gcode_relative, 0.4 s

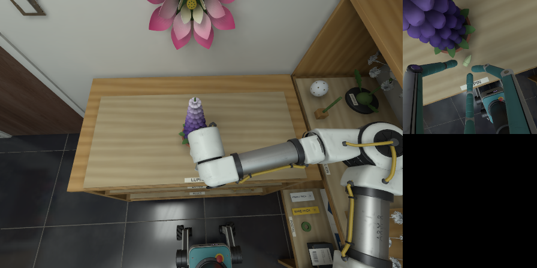R 518 30 880, 20 0 -98, -78 -60 -16, 27, tips 0 -38 200, 9 5 199, -9 5 199. Base. Camera 302 59 1587, 40 -4 -91, -5 -100 2

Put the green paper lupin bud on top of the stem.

G91 G1 X-0.2 Y2.9 Z-36.8 A-2.4 B-1.1 C10.4 S27.0
